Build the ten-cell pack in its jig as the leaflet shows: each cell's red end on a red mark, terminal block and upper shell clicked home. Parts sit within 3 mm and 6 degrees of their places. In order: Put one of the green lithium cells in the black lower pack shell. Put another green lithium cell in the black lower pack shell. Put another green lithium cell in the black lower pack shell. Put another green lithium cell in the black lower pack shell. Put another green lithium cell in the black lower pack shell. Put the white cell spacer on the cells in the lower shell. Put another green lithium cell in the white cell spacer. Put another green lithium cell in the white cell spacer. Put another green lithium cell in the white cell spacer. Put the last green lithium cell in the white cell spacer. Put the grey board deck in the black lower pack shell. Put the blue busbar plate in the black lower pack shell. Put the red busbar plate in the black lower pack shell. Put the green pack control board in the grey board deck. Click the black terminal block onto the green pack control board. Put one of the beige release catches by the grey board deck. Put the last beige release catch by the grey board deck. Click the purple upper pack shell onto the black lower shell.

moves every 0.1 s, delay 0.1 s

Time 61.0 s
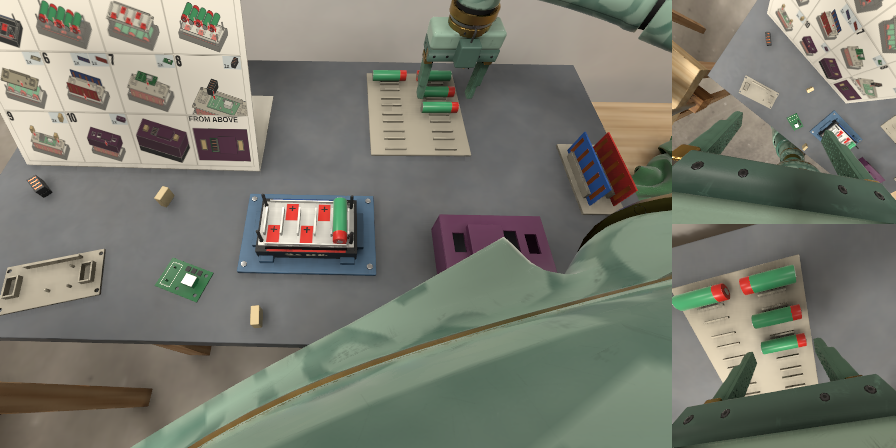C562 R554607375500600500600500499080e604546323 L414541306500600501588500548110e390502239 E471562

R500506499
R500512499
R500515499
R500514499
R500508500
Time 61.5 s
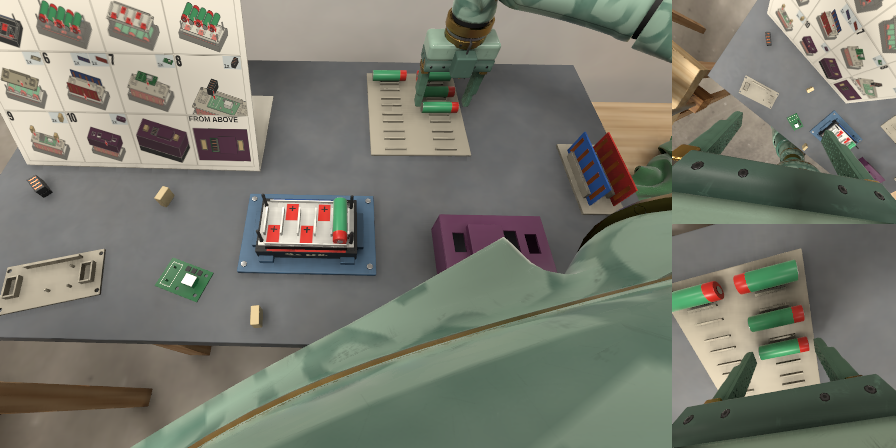C562 R554612375500600500600500499080e603547323 L414541306500600501588500548110e390502239 E471562

R500502500
hold
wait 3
R500499499500500500482
hold
hold
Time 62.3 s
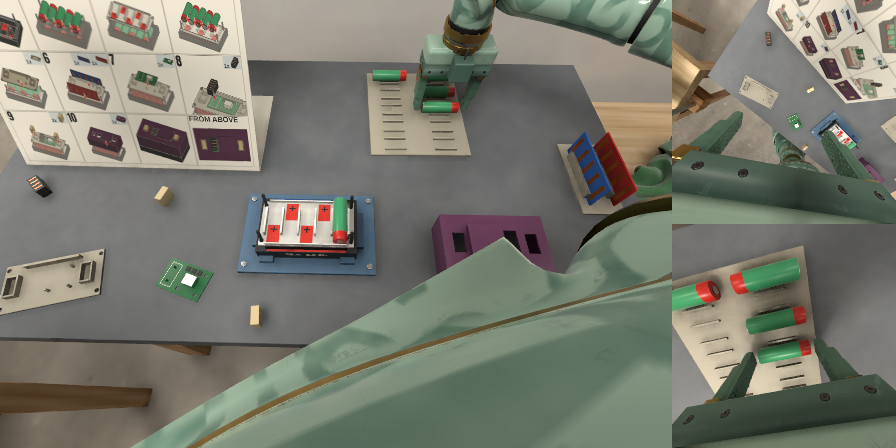C562 R554614375500600500600500499076e603548323 L414541306500600501588500548110e390502239 E471562

hold
R500492499
R500479499
R495473494501496500490
R487475484501490500500
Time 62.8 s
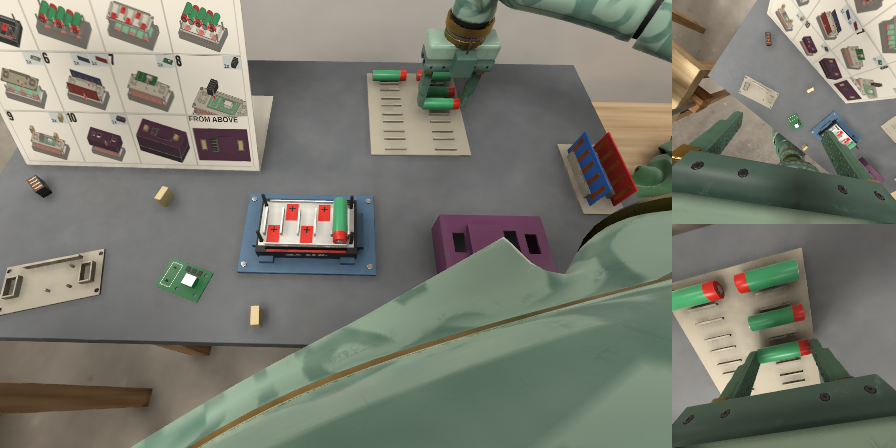C562 R554611375500600500600500499069e604547323 L414541306500600500588500548110e390502239 E471562

R476480471501481499500
R465486457500472499500
R458489449500466499500
R456490446500464499500
R456490446500464499500
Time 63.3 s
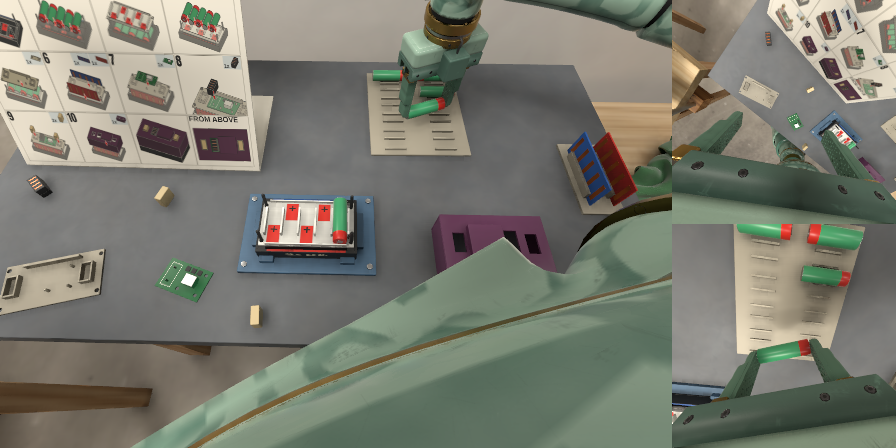C562 R541600360501600502594498533069e603544324 L414541306500600500588500548110e390502239 E471562

R456490445500464499500
R456490446501465499500
R455490445501464499500
R456490446500465499500
R456491447500465499500
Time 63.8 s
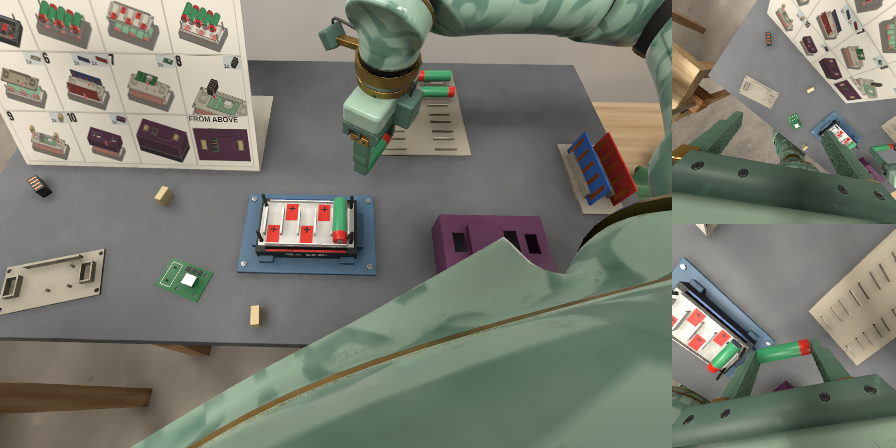C562 R518595331501600506553494585069e586545333 L414541306500600500588500548110e390502239 E471562

R464497457500471499500
R475507469500480500500
R486516483500489500500
R495522492
R499520497
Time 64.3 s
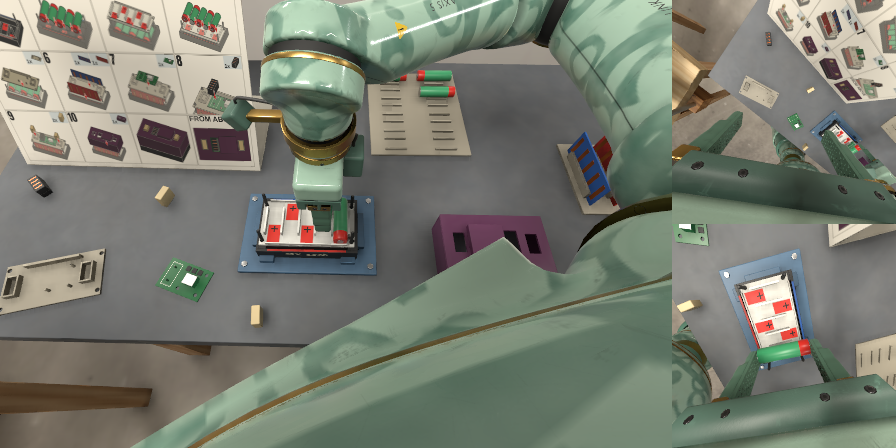C562 R499595308500600507504493600069e562546339 L414541306500600500588500548110e390502239 E471562

R500510499
hold
hold
R500502500499500501500
R500505500
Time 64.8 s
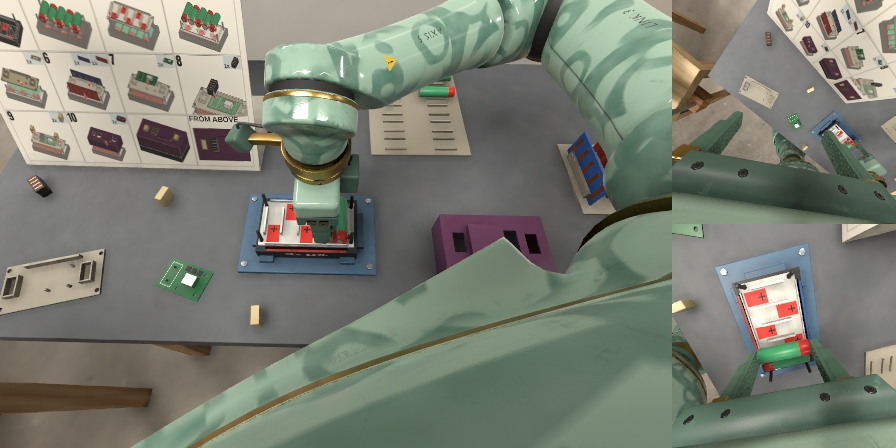C562 R498602307500600507503493600069e561549338 L414541306500600501588500548110e390502239 E471562

R500506499
R500504499
R500502498
R500501497499500500500
R500501498496500501500
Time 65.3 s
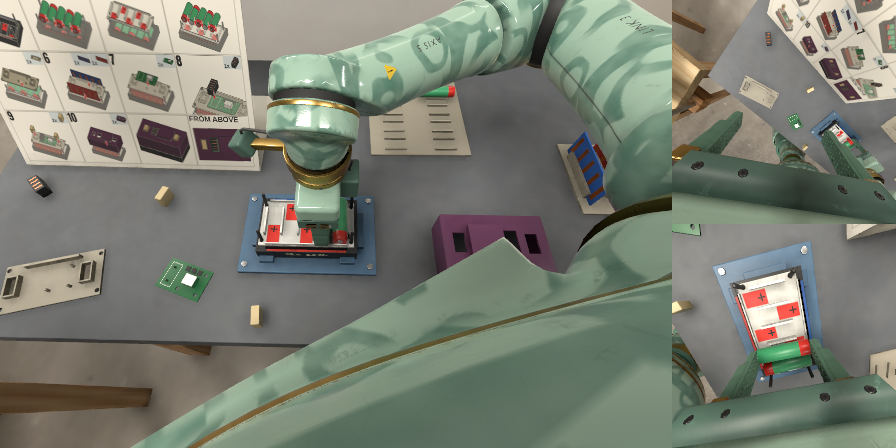C562 R498604307499600507503493600069e562551338 L414541306500600501588500548110e390502239 E471562

R500502500493500501500
R500503500495500500500
R500503500
R500501500
hold
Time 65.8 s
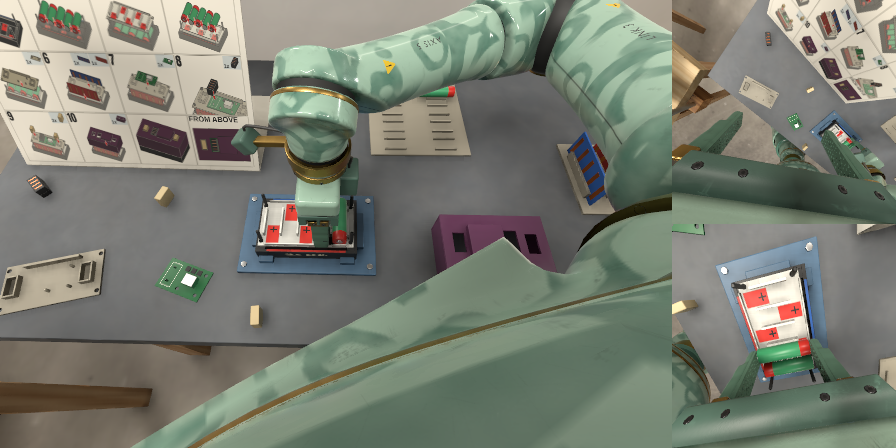C562 R498606307499600499503501600069e564553337 L414541306500600501588500548110e390502239 E471562

hold
R500500500500501500514
R500500500500500500511
R500499500500500500500
hold
R501492500
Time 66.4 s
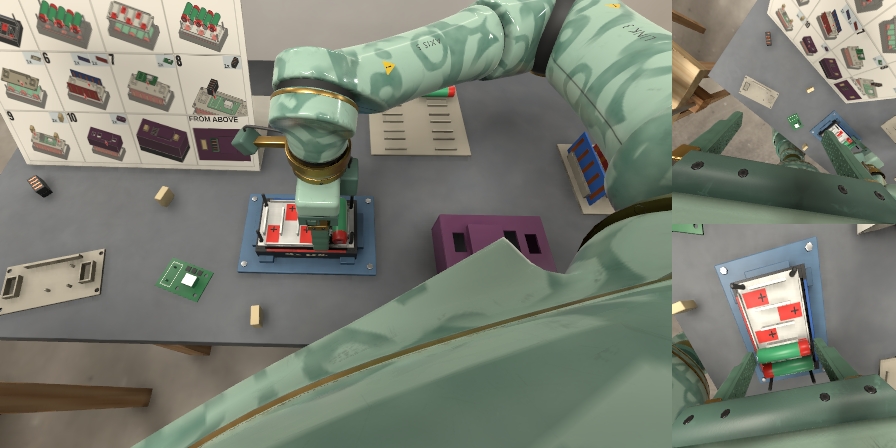C562 R498606307499600499503501600080e565553337 L414541306500600501588500548110e390502239 E471562

R501478500
R505472506500504500500
R513477517500510500500
R523487533500518500500
R534497548500527499500
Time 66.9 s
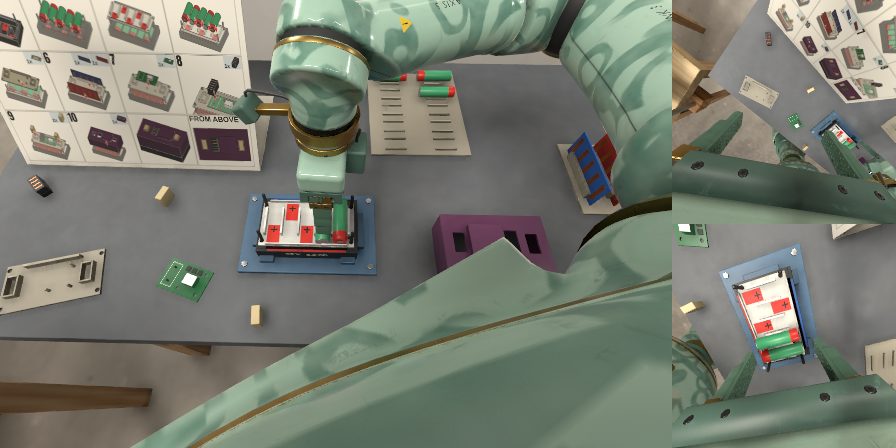C562 R501596311499600499510501599080e569547338 L414541306500600501588500548110e390502239 E471562

R540503556500532499500
R541504558500533500500
R542504559500533499500
R542504559500533499500
R542504560501533499500
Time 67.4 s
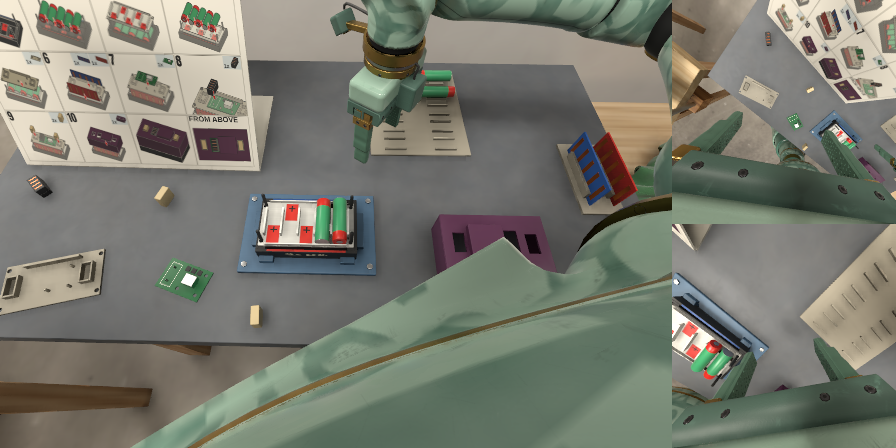C562 R521596340499600499562502578080e593545330 L414541306500600501588500548110e390502239 E471562

R542504560501533499500
R542504560501534499500
R542504560501534499500
R536506552501530499500
R528508540501525499500
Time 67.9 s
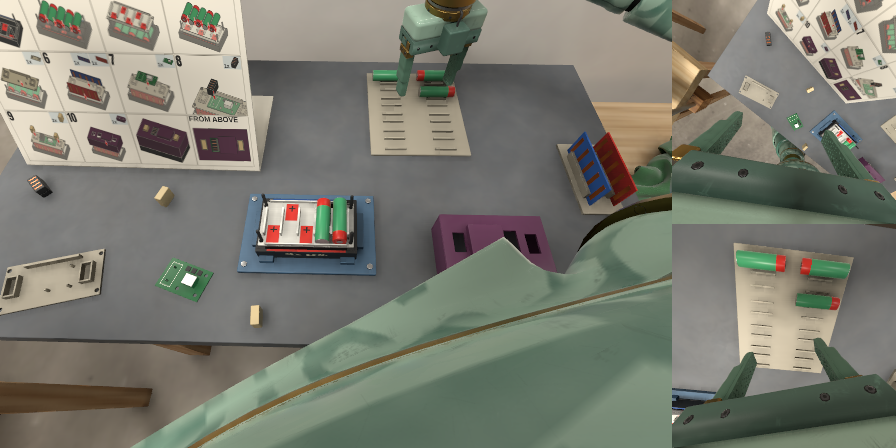C562 R544598373499600499597501526080e600544326 L414541306500600501588500548110e390502239 E471562

R518513526501516499500
R510520514501507499500
R504519506
R501510502
R499503500
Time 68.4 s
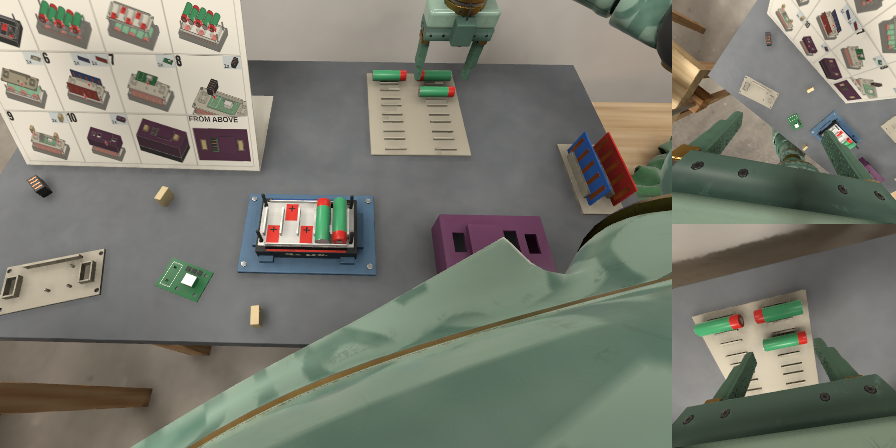C562 R554606386499600499600501500080e596547328 L414541306500600501588500548110e390502239 E471562

hold
hold
hold
R501506499501501500500
R502513498
